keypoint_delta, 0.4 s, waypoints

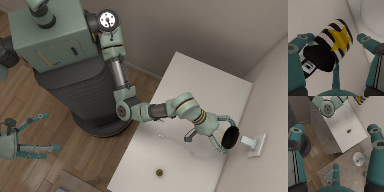R -325 730 99, 75 63 20, 23 4 -97, 142, tips 0 -82 147, 71 41 147, -71 41 147. L 291 882 131, 68 65 -34, -58 76 28, 104, tips 0 60 147, 53 -30 147, -52 -30 146. Camera 1111, -1 95 32, 100 1 0

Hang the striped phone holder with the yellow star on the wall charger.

R500500501500501499500500499 L519503494514485492493504503t500500500i490501501m511500500
